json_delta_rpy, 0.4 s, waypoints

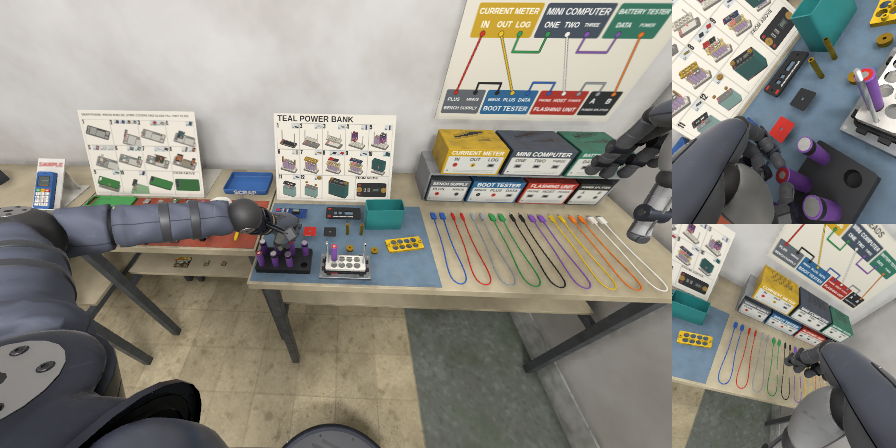R 444 -193 440, 0 0 -100, 100 0 0, 96, tips 15 -12 123, 21 106 124, 4 106 125, -13 107 122, -28 104 102. L 525 314 55, 0 0 -100, -99 13 0, 6, tips 17 -31 107, 18 -61 108, 6 -43 74, -10 -40 66, -21 -40 59. Base. Camera 126 28 620, 66 24 -71, 34 -94 0

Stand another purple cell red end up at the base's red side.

{"right": {"position": {"x": 0.1, "y": -0.1, "z": 0.0}}, "left": {"position": {"x": 0.0, "y": 0.1, "z": -0.1}, "rotation": {"roll": 0.0, "pitch": -0.1, "yaw": 0.1}, "grip": 0.00, "thumb": {"thumb_x": 1.9, "thumb_y": -9.7, "thumb_z": -5.2}, "index": {"index_x": 2.2, "index_y": 9.3, "index_z": -5.6}, "middle": {"middle_x": 0.0, "middle_y": 0.0, "middle_z": -4.4}, "ring": {"ring_x": 0.0, "ring_y": 0.0, "ring_z": -3.8}, "little": {"little_x": 1.0, "little_y": 0.0, "little_z": -3.3}}, "base": {"forward": 0.1, "left": 0.0, "turn_left": 0.0}}
